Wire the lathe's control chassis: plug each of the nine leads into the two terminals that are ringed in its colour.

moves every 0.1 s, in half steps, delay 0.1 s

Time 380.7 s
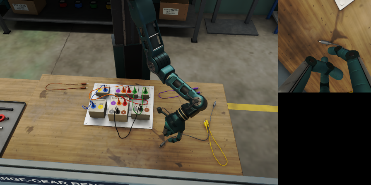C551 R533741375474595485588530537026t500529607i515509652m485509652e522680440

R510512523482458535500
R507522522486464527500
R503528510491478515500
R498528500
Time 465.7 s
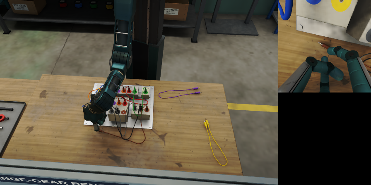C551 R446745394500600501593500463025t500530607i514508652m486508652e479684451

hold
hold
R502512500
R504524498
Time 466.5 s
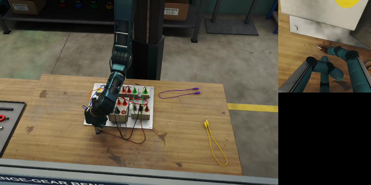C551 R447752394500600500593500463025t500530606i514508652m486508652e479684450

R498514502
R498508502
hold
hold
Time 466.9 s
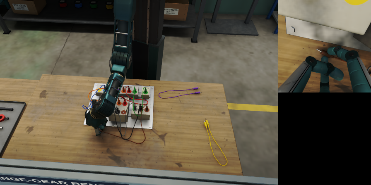C551 R446755394500600500593500463025t500530606i514508652m486508652e479684450

hold
hold
hold
Ri483490491m517490490
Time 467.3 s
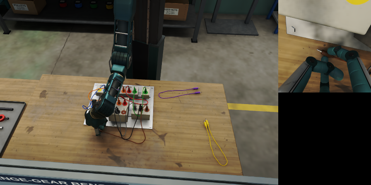C551 R446755394500600500593500463025t500530606i514508652m486508652e479684450

Ri482490489m518490489
Ri482490488m518490488
Ri482490488m517490488
R500502500i483490488
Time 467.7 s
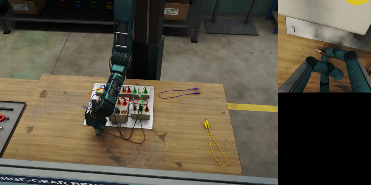C551 R446755394500600500593500463018t500530606i510506650m490506650e479684450

hold
hold
Rt500500499
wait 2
R500490500
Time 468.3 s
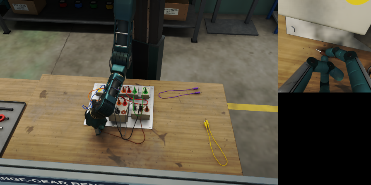C551 R446755394500600500593500463018t500530606i510506650m490506650e479684450

R500476500
R500466500
R500466500
R500478500
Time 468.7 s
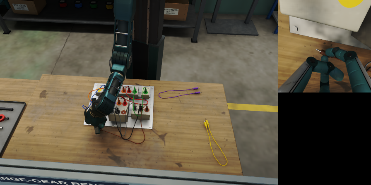C551 R446751394500600500593500463018t500530605i510506650m490506650e479684451

hold
hold
hold
R501494488498492500500
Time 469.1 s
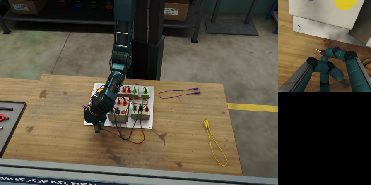C551 R446748394500600500593500463018t500529606i510506650m490506650e479684451

R502490474498480502500
R499492462498460506500
R497498458497442510500
R493506458497430512500
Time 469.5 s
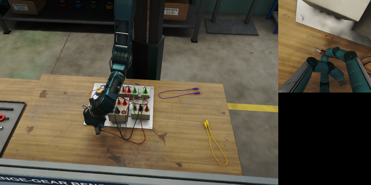C551 R446747389498600499597501477018t500530605i510506650m490506650e479684450

R487514463497424516500
R476522474497426520500
R469530486499434520500
R471530492499456514500
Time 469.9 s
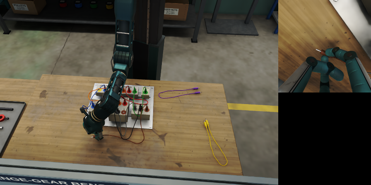C551 R443750381489599494595512529018t500530606i510506650m490506650e480685453

R478526494498478506500
R488516495498494502500
hold
hold
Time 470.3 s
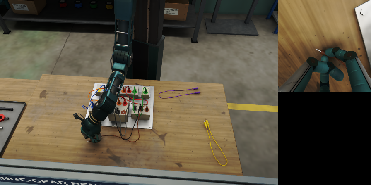C551 R438755380484598491586518548018t500530606i510506650m490506650e480686455

hold
Ri500500498m499500498
Rt500500501i509505499m491505499
hold
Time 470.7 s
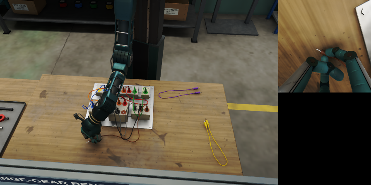C551 R438755379484598491586519547019t500530605i510506650m490506650e480686455

Ri509505499m490505499
Ri503502502m497502502
Rt500500498i499499503m501499503
Ri496498503m505497503
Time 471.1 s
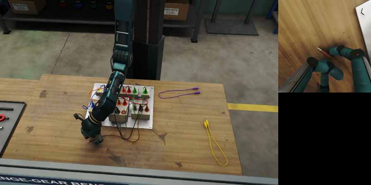C551 R438755379484598491586519547033t500530607i519511649m480511649e480686455

Ri497498502m504498502
hold
Rt500500501i499499501m501499501
Ri498499501
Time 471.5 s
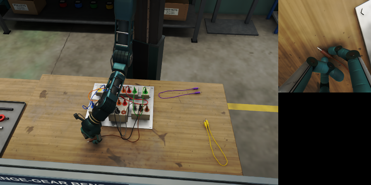C551 R438755379484598491586519547027t500530605i516509652m485509652e480686455

Rt500500502m501499501
R500500500
R500488500
R504472502500502502500i501501499m499500499
R516456505501508514500
R529450510502516528500
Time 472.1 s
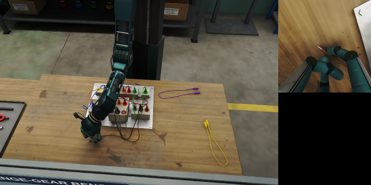C551 R439752380483598491586519547025t500530607i514508653m485508653e480686456

R537460513493522543500
R537478513481520551500
R537496513473512552500
R531508512473504542500
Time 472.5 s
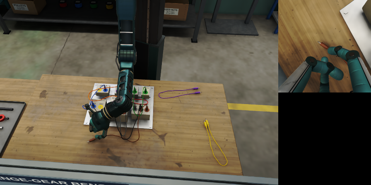C551 R445744382456589490583545534027t500530607i515509652m485509652e486687459

R514518505482500525500
R498524500493500509500
R494518496
hold
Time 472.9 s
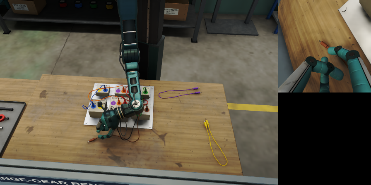C551 R448746384439576479572565525027t500530607i515509652m485509652e489687460

hold
hold
hold
hold
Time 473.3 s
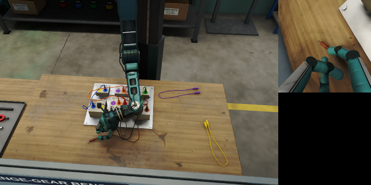C551 R447747383439576479572564525027t500530607i515509652m485509652e489687459

hold
hold
hold
hold
hold
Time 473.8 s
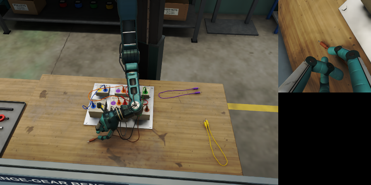C551 R447747383439577479572564525027t500530607i515509652m485509652e489687459

hold
hold
R490512497500494500500
R482522495500488500500
R478528496500486500500
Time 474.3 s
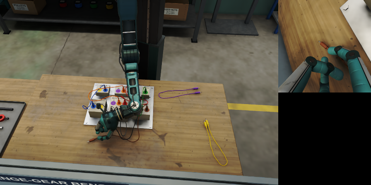C551 R446749383440577478572564527027t500530607i515509652m485509652e489687459

R482526495500488500500
R486524497
R492520497
R496514498
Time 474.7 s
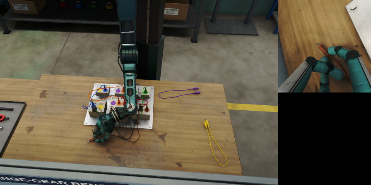C551 R443754382441577474570564532027t500530607i515509652m485509652e487687459

R498510500
Ri502501502m498501502
Rm497502503
Ri503501503
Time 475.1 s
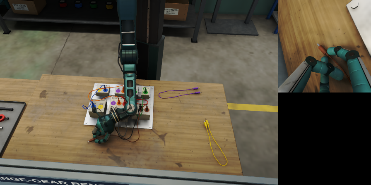C551 R442754381441576474570565531025t500530607i514508651m486508651e487687458

R498510500i504502503m495503503
Ri505503503m494504503
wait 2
R498508500
R498506500
hold
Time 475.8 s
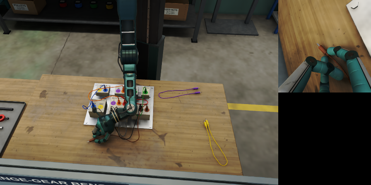C551 R443754381441576474570565531024t500530607i514508652m486508652e487687458

hold
Ri503501500m497501500
Ri504502500m496502500
Ri493496500m506496500
Ri488493493m512493493
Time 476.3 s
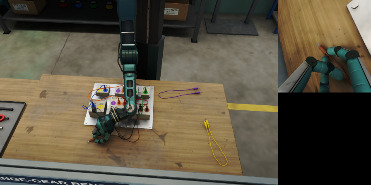C551 R442754381441576474570565531025t500530607i514508651m486508651e487687458

hold
Ri492496494m508496494
Ri494497497m506497497
Rt500500499
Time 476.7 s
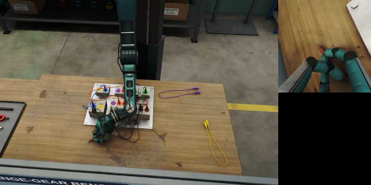C551 R442755381441577474570564532016t500530607i508505649m491505649e487687458

hold
hold
hold
hold
R498504500t500500501
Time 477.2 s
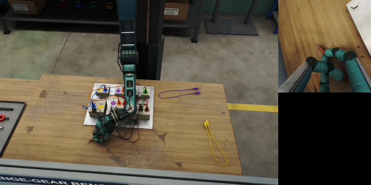C551 R442755381441577474570564531016t500530606i509505649m491505649e487687458

R498506500t500500499
R500506500
R500502500
R500490500
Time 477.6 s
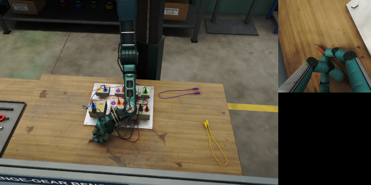C551 R442755381441576474570565531016t500530605i508505649m491505649e487687457

R500474502
R500464502
R500464502
R500476500
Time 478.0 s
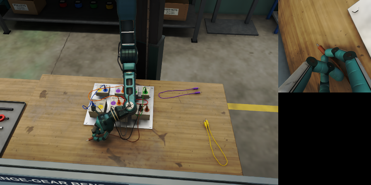C551 R442750381441577474570564531016t500530605i509505650m491505649e487688461

hold
hold
hold
hold
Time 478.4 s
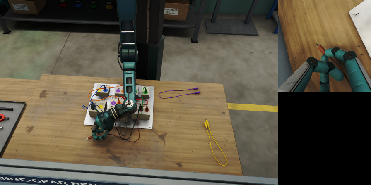C551 R442748381441577474570564532016t500530605i509505650m491505649e487688462

R502484496498500500500
R505472488494502496500
R512474463477510484500
R520482437456518471500
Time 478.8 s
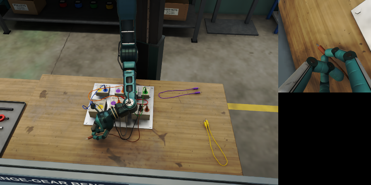C551 R443745380443577472572564528016t500530605i509505650m491505649e487688463

R525488426443524464500
R529490430439526460500
R534482446437530460500
R539474459437532460500
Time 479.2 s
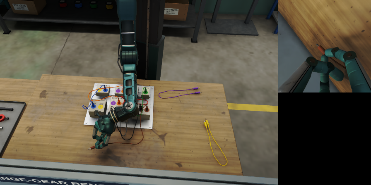C551 R449742364457575449589546491016t500530605i509505650m491505649e487686455

R544466473439532458500
R545464483441534458500
R543462491441536460500
R544462495443538460500
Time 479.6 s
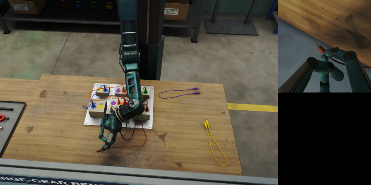C551 R458734359462560429590506457016t500530605i509505649m491505649e489686455

R544462499445540460500
R544462503445544460500
R543462511447546462500
R541462517449548461500
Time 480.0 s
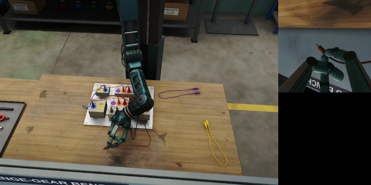C551 R467726359454541422568461439016t500530605i509505649m491505649e491687457

R540464525451550461500
R538468533453552459500
R533474544457554461500
R528478552461556461500
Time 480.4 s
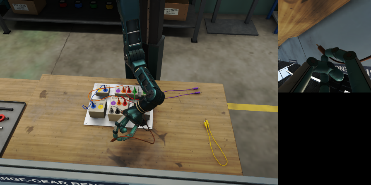C551 R475719365436531430529425441016t500530605i508505649m491505649e494686457

R522482559463558460500
R516486565463560458500
R511492571463560458500
R507496576463556456500
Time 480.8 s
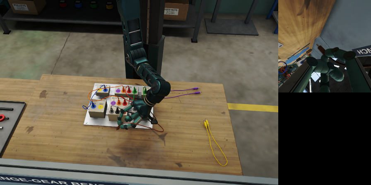C551 R479715379421537451482410461016t500530605i508505649m491505649e496687459

R506498584463554454500
R506498588465554454500
R508502588477552461500
R509510578494548472500
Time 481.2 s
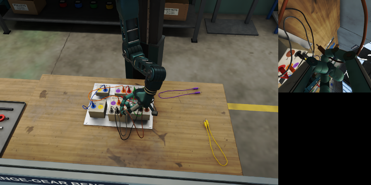C551 R481715397421554472444417498016t500530605i508505649m491505649e492689469

R509532545513534487500
R507552516526520500500
R501550510526510506500
R495532518519504507500
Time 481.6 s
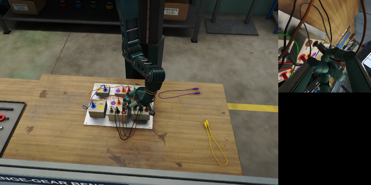C551 R483723406421561495439421503016t500530605i508505649m491505649e491689469

R495514518510502503500
R497504510
hold
hold
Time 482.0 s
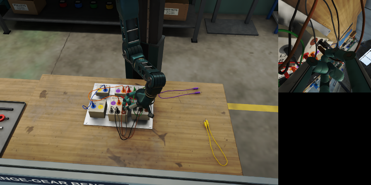C551 R482726409419559500441419498016t500530605i508505649m491505649e492689468

hold
hold
hold
R500500500
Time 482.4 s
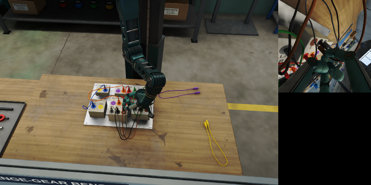C551 R482726409419559500441419498016t500530605i508505649m491505649e492689468

hold
hold
R500502498498500494500
R500504498497500490500
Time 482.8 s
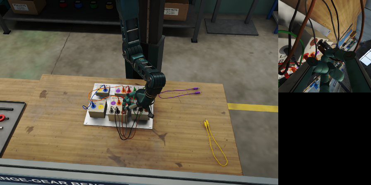C551 R482726409419559500441419498016t500530605i508505649m491505649e492689468

R500506500497500492500
R500508502
R500508502
R500510500
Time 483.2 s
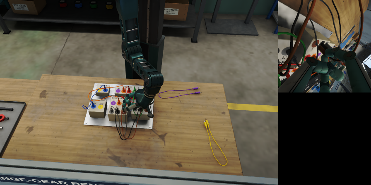C551 R482728409422563499437422500016t500530605i508505649m491505649e491689469

R500510500
R500508500
R500506500
hold
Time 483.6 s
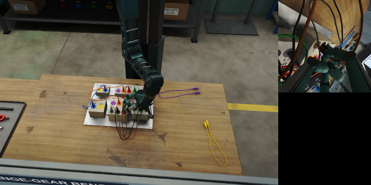C551 R482729409422563499437422500016t500530605i508505649m491505649e491689470

hold
hold
R498510498
R498518500
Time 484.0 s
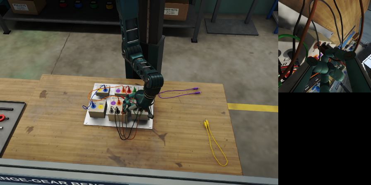C551 R482729409422563499437422500016t500530605i508505649m491505649e491689470

R496522500
R498522500t500500502
R498520500t500499500
R500514500t500499499
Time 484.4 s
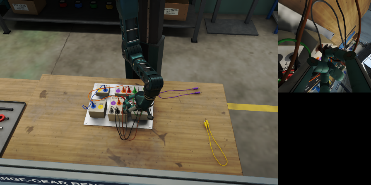C551 R482732409422562499438422500017t500530606i508505649m491505649e491689470

hold
hold
hold
hold
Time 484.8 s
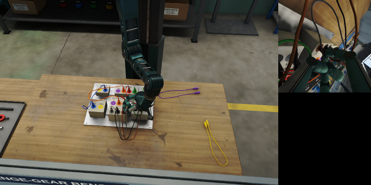C551 R482732409422562499438422500017t500529604i509505649m490506649e491689470

hold
hold
hold
R500510500
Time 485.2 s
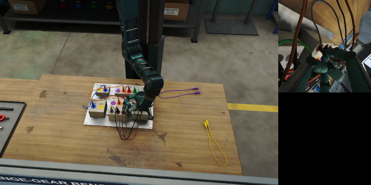C551 R482732409422562499438422500017t500528605i509505649m490506649e491689470

R500502500
R498496500
R498496500
hold
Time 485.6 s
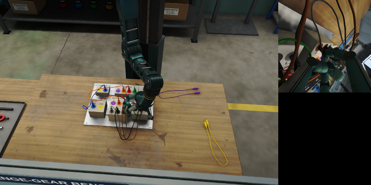C551 R482731409422563499437422500016t500529604i508505649m491505649e491689470

R500498500
Rt500501501
Rt500501502m505497497
hold
